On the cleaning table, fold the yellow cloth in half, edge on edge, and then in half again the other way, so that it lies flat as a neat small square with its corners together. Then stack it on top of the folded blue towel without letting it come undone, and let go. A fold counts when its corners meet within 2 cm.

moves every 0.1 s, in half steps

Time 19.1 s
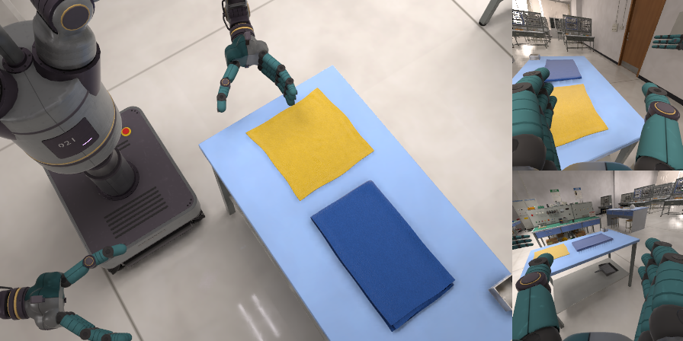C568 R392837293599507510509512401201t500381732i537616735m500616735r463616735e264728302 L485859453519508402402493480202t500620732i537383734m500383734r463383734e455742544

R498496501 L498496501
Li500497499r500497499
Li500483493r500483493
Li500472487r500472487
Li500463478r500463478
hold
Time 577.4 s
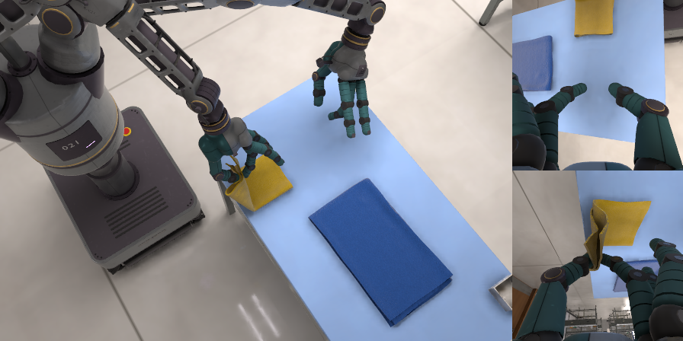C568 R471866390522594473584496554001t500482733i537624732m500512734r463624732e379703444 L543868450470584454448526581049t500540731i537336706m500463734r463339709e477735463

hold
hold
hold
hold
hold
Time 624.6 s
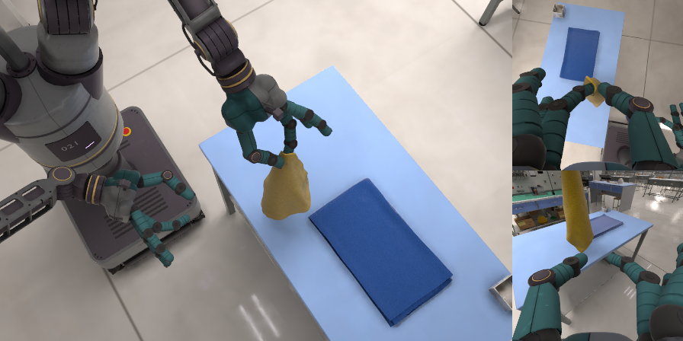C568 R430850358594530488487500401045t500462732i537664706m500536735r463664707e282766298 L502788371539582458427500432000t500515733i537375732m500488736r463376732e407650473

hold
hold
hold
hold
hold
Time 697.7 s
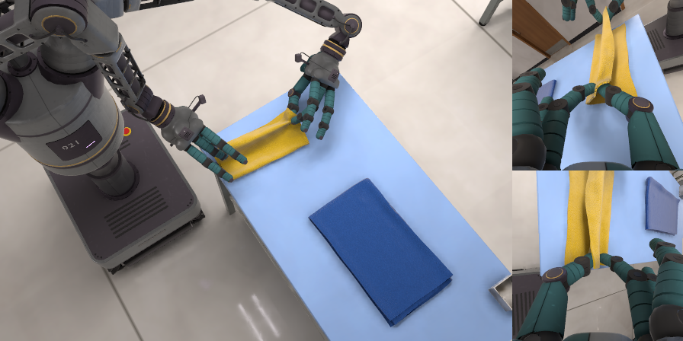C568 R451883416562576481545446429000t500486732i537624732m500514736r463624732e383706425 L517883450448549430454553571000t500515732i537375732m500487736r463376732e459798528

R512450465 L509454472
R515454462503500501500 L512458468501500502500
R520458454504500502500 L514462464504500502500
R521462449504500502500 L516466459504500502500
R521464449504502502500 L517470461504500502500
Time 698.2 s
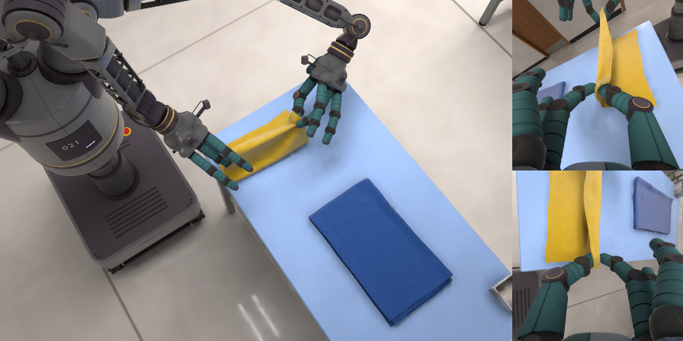C568 R456873407561577483546448428000t500486732i537624732m500514736r463624732e378695413 L520874442447550431454551572000t500515732i537375732m500487736r463376732e463792524

R521472451505502501500 L518476460504500502500
R525478451506500503500 L519482457504498502500
R526490448506500503500 L522490453506498503500
R528496447506500503500 L524496454506500503500
R526500448506500503500 L524498454506500503500
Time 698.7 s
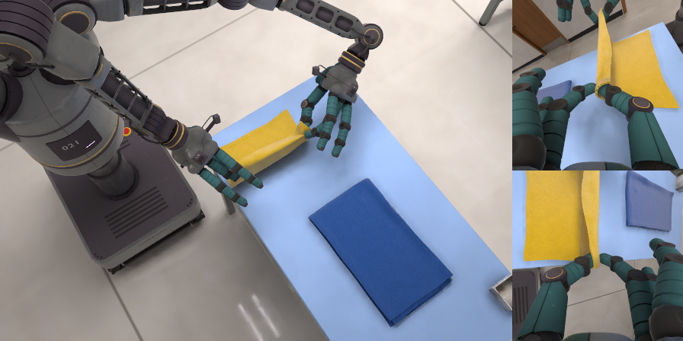C568 R464869392558580487548454425000t500486732i537624732m500514736r463624732e374693398 L528870429445551434452546575000t500515732i537375732m500487736r463376732e470791509

R524498454 L520500459
R510498478498500497500 L509498479498500497500
R495498503491500492500 L495496503491500492500
R483498526481500488500e527514579 L483494526483498487500
R477498536478502485500e532518608 L478494533478498485500
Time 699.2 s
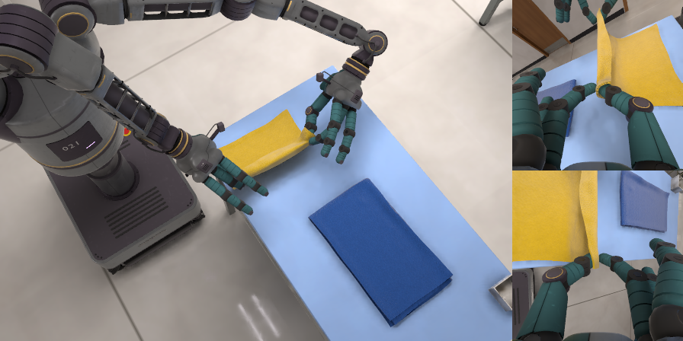C568 R467869386560579486547451427000t500486732i537624732m500514736r463624732e376695398 L530871425446550433453549574000t500515732i537375732m500487736r463376732e470792506

R476498539475502484500 L475496537478498485500
R475504537476502486500 L475498537478498485500
R474510540477502488500 L475504542479498487500
R475518544479502487500 L476512543480500489500
R476522546481502488500 L475518542481500490500
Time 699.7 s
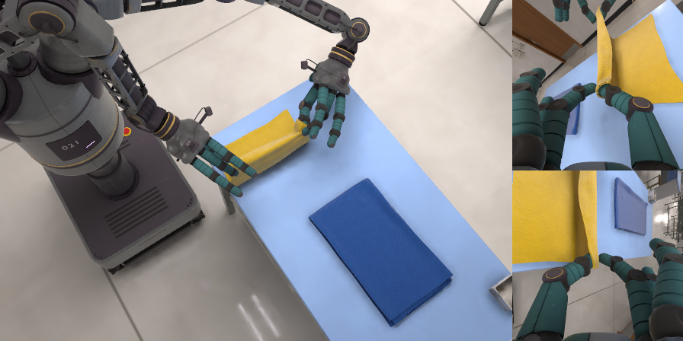C568 R462870396569566471540432438000t500486732i537624732m500514736r463624732e382703425 L525872434453544423461568562000t500514732i537375732m500487736r463376732e461798524

R475526544482502489500 L476522539483500491500e473544518
R475526542487500494500 L477520536490500494500
R476526539 L479518532
R480522534504500502500 L485516527505500504500
R482520533512500509500 L488516523512500509500
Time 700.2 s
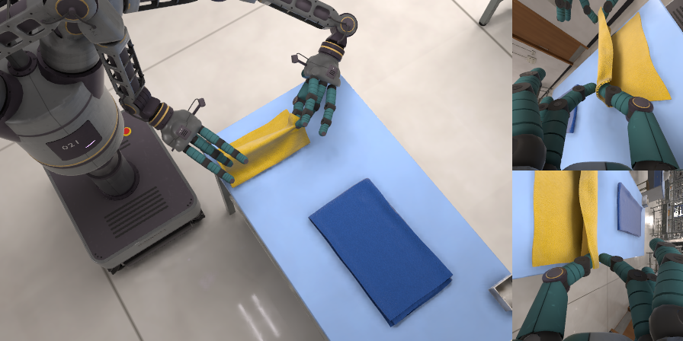C568 R456878408573559465535425444000t500486732i537624732m500514736r463624732e385714441 L519879444455538419464575556000t500514732i537375732m500487736r463376732e455804531

R483518531519500512500 L490516522519502512500
R483518531521498513500 L489516520521502513500
R484520528521498513500 L489514518521502513500
R488518523521498513500 L491516517520502511500
R489518520522498515500 L492514514522502510500
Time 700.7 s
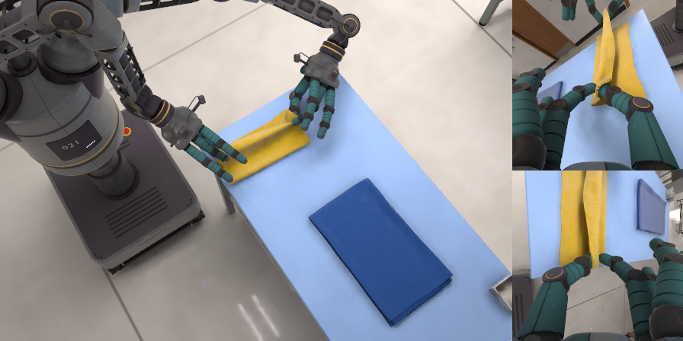C568 R452885416565572476542439433000t500486732i537624732m500514736r463624732e385710430 L517884450450546427456559567000t500514732i537375732m500487736r463376732e458801528

R489518518522498515500 L491514512523500512500
R491512512518498511500 L492508509517500509500
R493506508513498506500 L495504507510502506500
R496500505509500504500 L496500505505502501500
hold
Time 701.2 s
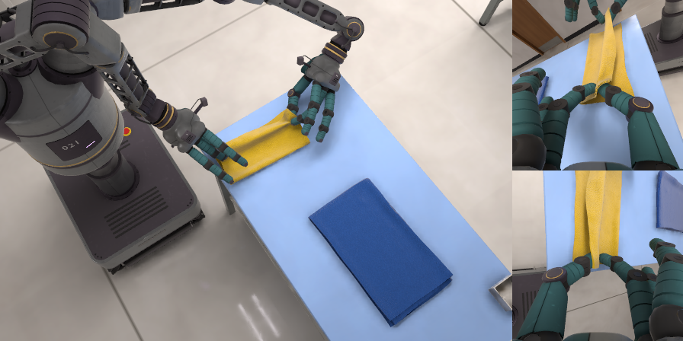C568 R450889419559580486547453426000t500486732i537624732m500514736r463624732e385709418 L516888452446551433452546574000t500515732i537375732m500487736r463376732e461799524

L496496500
R497496502500498500500
hold
R497496499
hold
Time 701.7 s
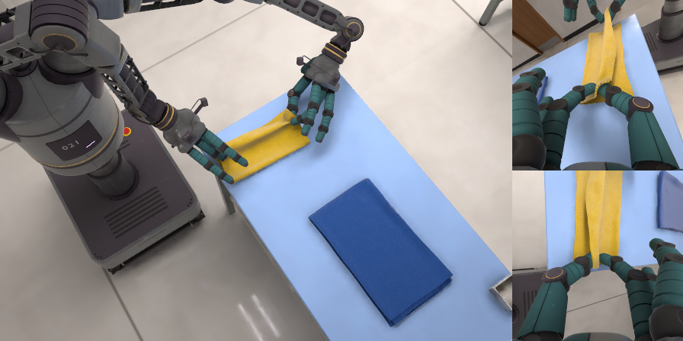C568 R450889419559580487548453426000t500486732i537624732m500514736r463624732e385708417 L516888452446551433452546575000t500515732i537375732m500487736r463376732e461798524

hold
hold
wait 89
R499488494 L500488496
R502478487499500498500e495488507 L501478490
R508464477496500498500e488476507 L503466482497500499500
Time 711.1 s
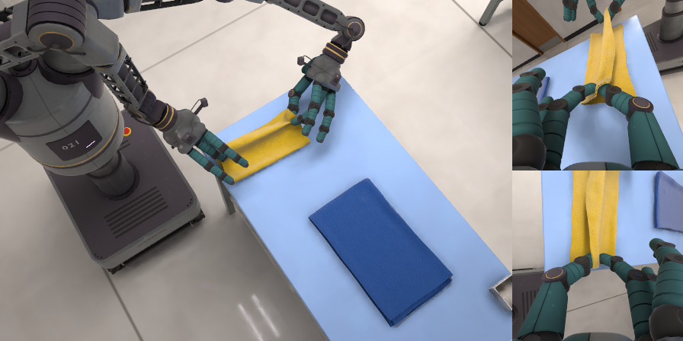C568 R451886417559579487547452426000t500486732i537624732m500514736r463624732e384707416 L517885450446551433452547574000t500515732i537375732m500487736r463376732e461798524

R509454472e484468500 L504458479496500498500
R511452466497500499500e482466492 L507456475
R516452463 L511456471496500498500
R516460456497502499500 L514464464
R523464452 L517468461
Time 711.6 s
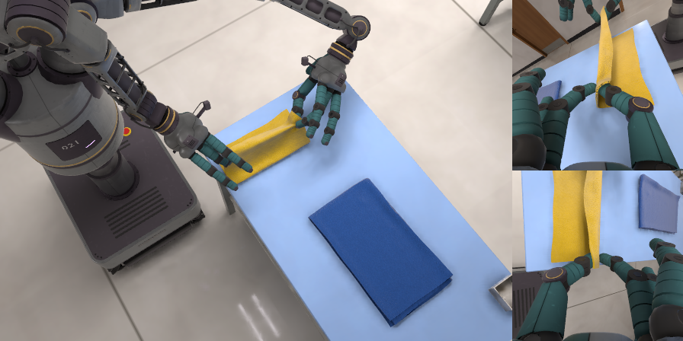C568 R456875407560579485547450427000t500486732i537624732m500514736r463624732e379698412 L521876442447550432453549573000t500515732i537375732m500487736r463376732e463793523

R525470451 L518472460
R524476449 L518476460
R526484448 L520486459
R526494448 L521494456
R525502451499500498500 L521502456
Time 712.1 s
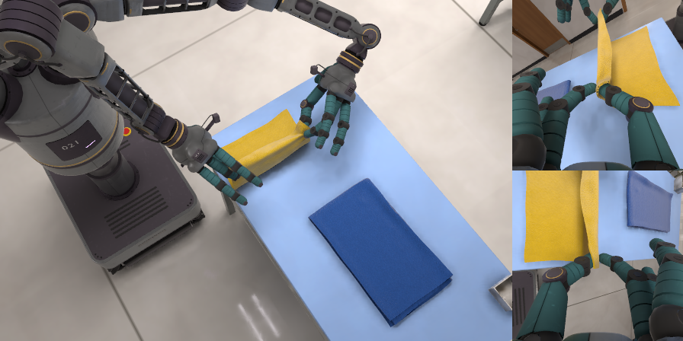C568 R464872393560579485547450427000t500486732i537624732m500514736r463624732e377696403 L527873431446550432453549573000t500515732i537375732m500487736r463376732e468793512

R522504458498500497500 L519502461498498497500
R508502482492500493500 L505500485492498493500
R491500512485500490500 L491498512487500489500
R479502540481502488500 L481502536484498488500
R473510545480502486500 L476506539481498488500
